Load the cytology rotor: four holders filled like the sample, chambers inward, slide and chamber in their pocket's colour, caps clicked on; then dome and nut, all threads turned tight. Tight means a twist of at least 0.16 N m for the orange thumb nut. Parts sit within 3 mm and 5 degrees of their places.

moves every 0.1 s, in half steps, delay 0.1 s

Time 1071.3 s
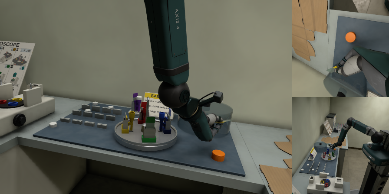C515 R561558403573502568507599488000t515539625i517550625m506544568e493446354

R513500481
R508500487497502500500
R504500495
hold
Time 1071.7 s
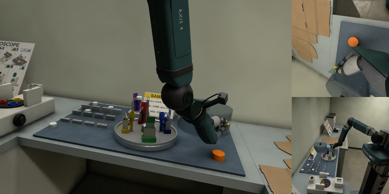C515 R563558400574503568509599487000t515539625i517550625m506544568e494446352

hold
hold
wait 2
R502484499
R500464497499500498500
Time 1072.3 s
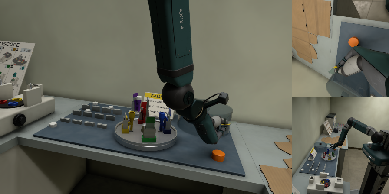C515 R563558400574503568508599486000t515539625i517550625m506544568e494446352

R502442496494496495500
R499428496487490492500
R489420505479480488500
R477420519472472485500
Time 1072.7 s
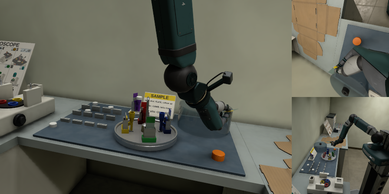C515 R563545399570505571513597481000t515539625i517551625m506544568e492436350

R462432532470464482500
R452446542467460482500
R448456547467458482500
R449460549468458479500
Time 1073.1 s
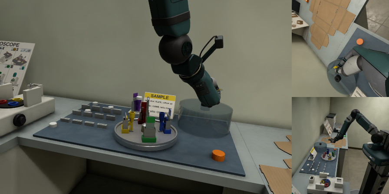C515 R554532407550515585533588465000t515539625i517551625m506544568e485422349

R448464545468456479500
R450468543468456479500
R449476542468456479500
R446480539469456478500
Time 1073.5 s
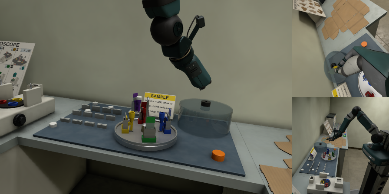C515 R542525416525531592557572460000t515539625i517551625m506544568e478415349

R445484537470456479500
R444490535472456478500
R443494534471454477500
R445498533471454477500
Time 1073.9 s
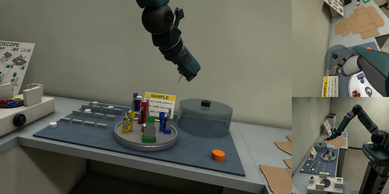C515 R530523423502549587579552469000t515539625i517551625m506544568e472411351

R443500531472454478500
R442500532474454477500
R441502530474452477500
R440502533475452479500
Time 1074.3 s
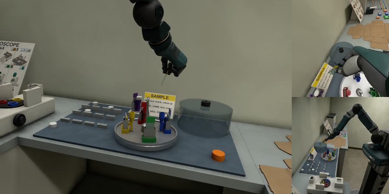C515 R518524429484567573594533491000t515539625i517551625m506544568e468409352

R439502534476452478500
R437502533479452478500
R436502534479452478500
R434502535479450478500
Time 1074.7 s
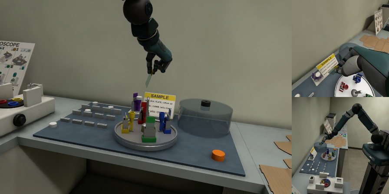C515 R505525435474581552596518520000t515539625i517551625m506544568e463408355

R431506537479450478500
R429510539480450480500
R427514543482450478500
R426518544484448477500
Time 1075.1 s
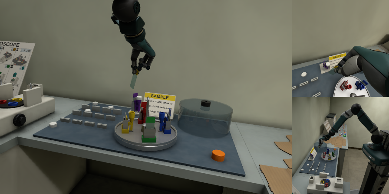C515 R491527441473592528585509553000t515539625i517551625m506544568e457408359

R425526547485448479500
R425532549486450481500
R426540551487454482500
R430544550491460484500
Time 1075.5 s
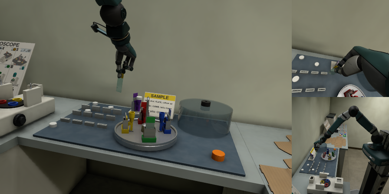C515 R476533450481598508560505580000t515539625i517551625m506544568e452413366

R435550547495468489500
R442554539496478495500
R463554524499490498500
R485550511
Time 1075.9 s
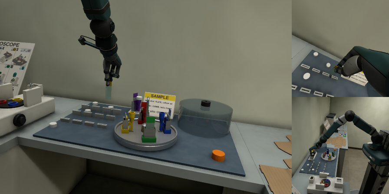C515 R464544459487599500543506590000t515539625i517551625m506544568e447423375

R496530501
hold
hold
R500500500
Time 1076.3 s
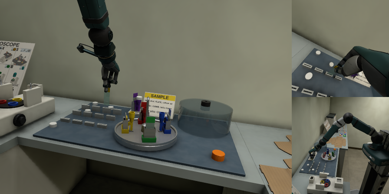C515 R463550460487599501542505590000t515539625i517551625m506544568e447428378

hold
hold
hold
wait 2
R499504498506498498500
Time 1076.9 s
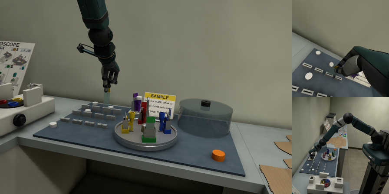C515 R463550460487599501543505590000t515539625i517551625m506544568e447428378

R499508496512498496500
R499510496510500497500
R499510498
hold
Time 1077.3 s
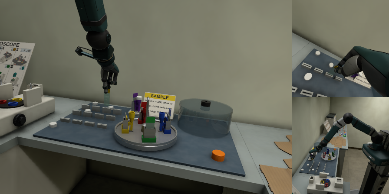C515 R463551459489599507542499591000t515539625i517551626m506544568e447428378

hold
hold
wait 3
R502504499502500499500
R502508499
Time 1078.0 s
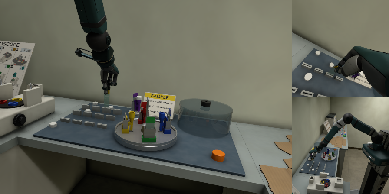C515 R463552459488599507542499591000t515539625i517551626m506544568e447429378

R500510497
R500508497502500499500
R500508497
R500508500503500500500
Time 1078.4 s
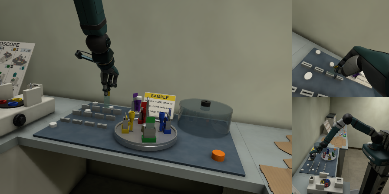C515 R463554459489599508542497591000t515539625i517551626m506544568e447430379

hold
hold
R500500500500500500500
hold
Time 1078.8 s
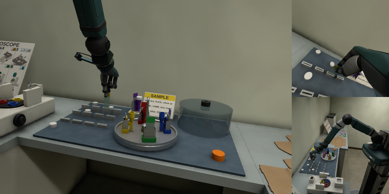C515 R463555459489599509542496591000t515539625i517551626m506544568e447431379

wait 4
R500504500
R500508500
R500510500
R500510500
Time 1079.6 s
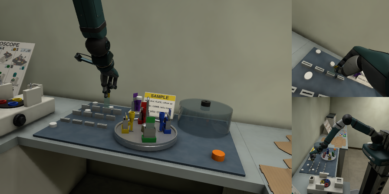C515 R463556459489599509542496591000t515539625i517551626m506544568e447432379

R500510500
R500510500
hold
hold
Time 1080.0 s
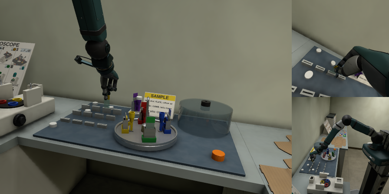C515 R463558459489599509542496591000t515539625i517551626m506544568e447433380

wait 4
Rt501503499i500499500
Rt499500500i500501500
Rt500498500i500502500
Rt500495500i499503500
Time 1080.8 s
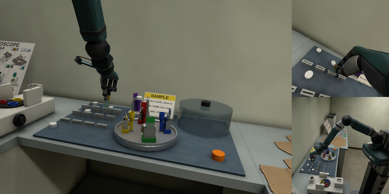C515 R463558459489599509542496591000t515539625i516552626m506544568e447433380

Rt501489500i499512500m500500502
Rm500500504
Rt500495500i499508500m500500502
Rm500500502
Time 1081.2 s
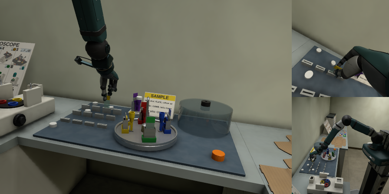C515 R463558459489599509542496591007t515530625i516561626m506544570e447433380

Rm500500502
Rt500501500
Rm500500502
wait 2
R500482500
R500464500
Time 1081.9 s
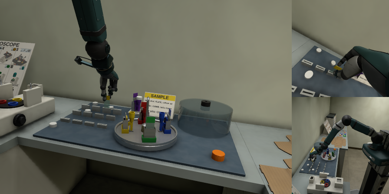C515 R463558459489599509542497591009t515530625i515563626m506544574e447433380

R500452500
R500456497
R500472500
R500490500
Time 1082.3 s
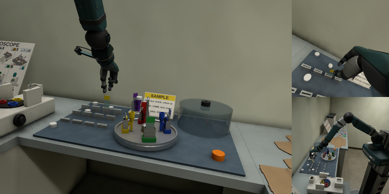C515 R463549459489599509542496591009t515530625i515563626m506544574e447427377

hold
hold
Rt515517496i504484495m499497504
Rt516521495i505481494m499499507
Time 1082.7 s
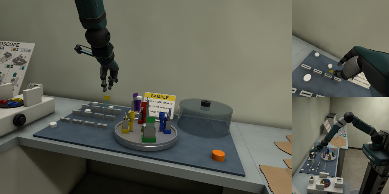C515 R463548459489599509542496591008t515530625i515563626m506544574e446426377

Rt514519495i504481493
Rt510510496i501486492m500499507
Rt507507497m500499506
Ri499491494m500498506
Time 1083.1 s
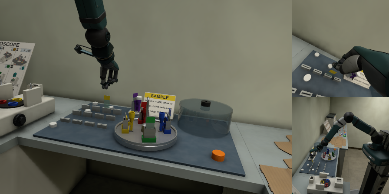C515 R463548459489599509542496591000t534548620i520543618m505541583e446426377

Rt502502499i500494494m500499506
Rm500499506
Ri500497495m500499506
Ri500497495m500499506
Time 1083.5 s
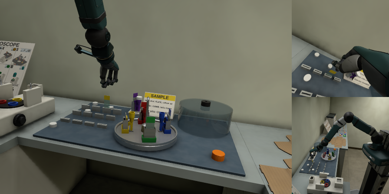C515 R463548459489599509542496591000t538551619i520535611m505540590e446426377

Ri499497495m500500506
Ri499497495m500500506
R500498500499498498500i499497494m500500506
R496498501491486491500m500501506
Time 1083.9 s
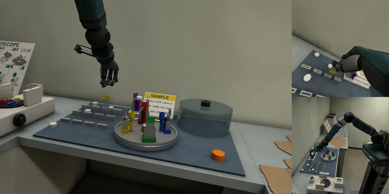C515 R463548459489599509542496591000t538551619i519533607m505539598e446426377

R491500504481472484500i500498494m500501506
R489502505475460479500i500498494m500501506
R490502503471452477500i500498494m500501506
R488502501471448477500i500497493m500502506
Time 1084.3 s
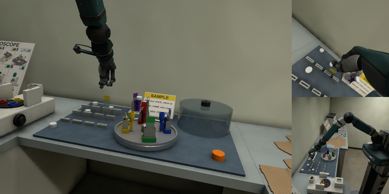C515 R462549459501600494521506598000t539551618i519532602m505540606e445427378

R490500503471444477500i500497493m500502506
R490500503470444479500i500497493m499503506
R490502500470444482500i499498493m500503505
R490500500472442485500i499498493
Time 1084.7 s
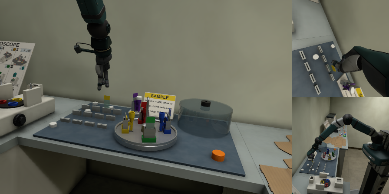C515 R460549459523595477483527595000t539551618i519531597m505543614e443430380

R492500499473442487500i499498493
R493500500475440489500i500498493
R493502500476440490500i500498493
R493502500475440493500i500499493
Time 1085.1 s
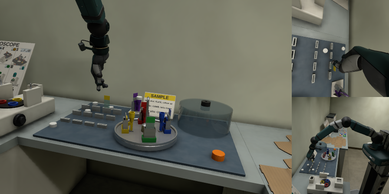C515 R459548458543586474449547572000t539551619i519531592m505545616e441436383

R493502497475440496500i500499493
R493502497476440498500i500499493
R494502499479444498500i500499493
R496508501484460502500i500499493
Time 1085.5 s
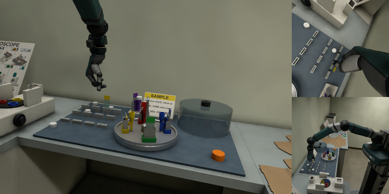C515 R458549458556581482427559535000t539551618i519531589m505545616e440444385

R497516500490476500500i500499493
R499512498496488501500i500499493
R500504500i500499493
Ri500500493
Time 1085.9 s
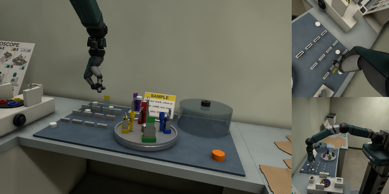C515 R458551459559580486422560518000t539551618i519532586m505545616e439449387

Ri500500493
Ri501500493
Ri501500493
Ri501500493
Ri500500493
Ri500500493
Ri500500493
Ri501500493
Rt498497501i501501493
hold
Ri501501493
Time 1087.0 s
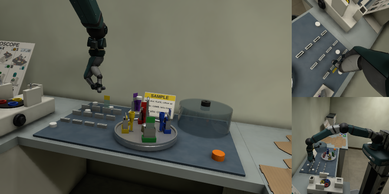C515 R458551459559580486422560519000t540551618i519534579m505545616e439450387

Ri501501493
Rt498500501
Ri500501493
Ri500501493
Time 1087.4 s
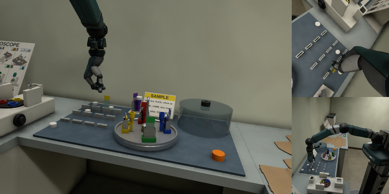C515 R458551459559580486422560519000t539548619i520536575m505545616e439450387

Ri500502494
Ri500502495
Ri501503496
Ri501503496
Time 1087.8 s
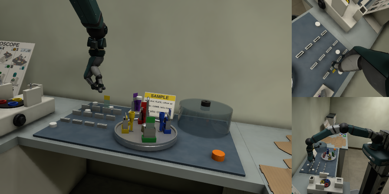C515 R458551459559580486422560519000t538549620i520539568m505545616e439450387

Ri501503497
hold
R502502499
R512510499
R522520499t500501499
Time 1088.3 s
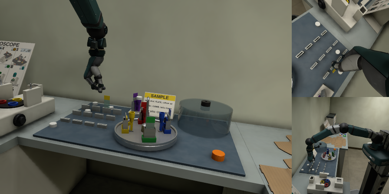C515 R458551459559580486422560519000t537549620i521542564m505545616e439450387

R524528500
R519532499
R509528496
R502520496
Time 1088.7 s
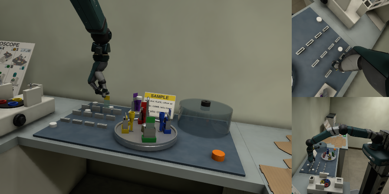C515 R462556458558580486422560519000t537550619i521542564m505545616e442455387

R499510498
R499504498m499500501
hold
Rm499499501
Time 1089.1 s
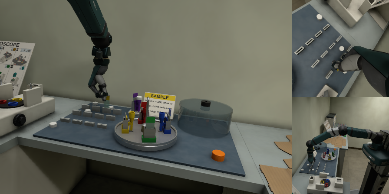C515 R463559458559580486422560519000t537550619i521542564m505545616e442456387

Rt491504499m500499500
Rt488505499
Rt488505499m501500499
Rt490503499
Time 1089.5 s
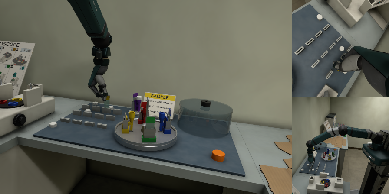C515 R463559458559580486422560519000t531552618i521542564m504544617e442456387

Rt492502499
Rm500501500
hold
Rt495499499
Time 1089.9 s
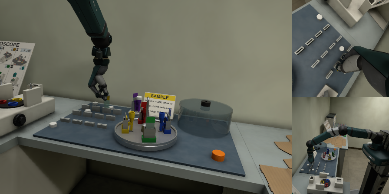C515 R463559458559580486422560519000t521554618i521543564m505544616e442456387

Rt496494501m499501501
Rt497490502
Rt497489502
Rt497492501
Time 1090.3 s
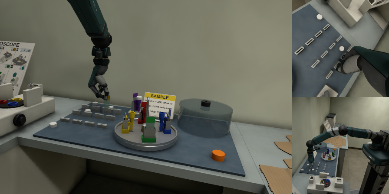C515 R463559458559580486422560519000t518551618i521542564m504545616e442456387

Rt498498499m501500501
R500498500
R500484500
R500466500500502500500t494501499m500499499
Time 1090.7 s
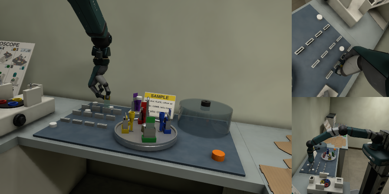C515 R463559458559580486422560519000t518545618i521542564m505545617e442456387

R502442496500510500500t490502499m500499497
R504426492500522500500t487503498m500498496
R512420479500538500500t487503498m500498496
R522424462498550501500t487502497m500496496
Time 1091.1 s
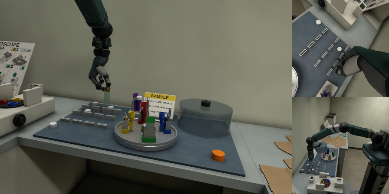C515 R463550457558580483423560523000t516546618i521542564m505545616e442447386

R533440447498556501500t486502497m500494497
R536460437500560500500
R538480433500562500500
R540490432498560501500
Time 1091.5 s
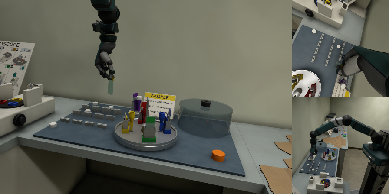C515 R469535446546580461440560553000t516546617i521542564m505546616e446431380

R541498431498560501500
R545500428500558500500
R545504426500554500500
R542508425500548500500
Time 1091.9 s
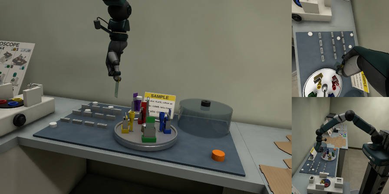C515 R476534430524580445468560573000t516546617i521542564m505545616e452422373

R534514441500536500500
R524518461498522501500
R512512482498510501500
hold
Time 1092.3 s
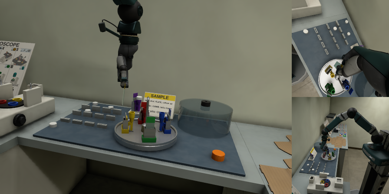C515 R483537417508580441489560579000t516546617i521542564m505545616e457418367

hold
hold
R500500500500500500500
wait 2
R500500490502502499500
